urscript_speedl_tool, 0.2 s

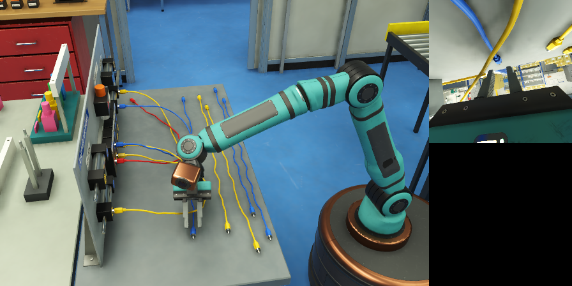R -63 914 807, 3 57 -82, 100 0 3, 27. Camera 1803, 0 61 79, 100 0 0

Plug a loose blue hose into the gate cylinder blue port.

speedl(in_tool([0.063, 0.001, 0.016, 0.00, 0.00, 0.00]), a=5)
rq_move(193)
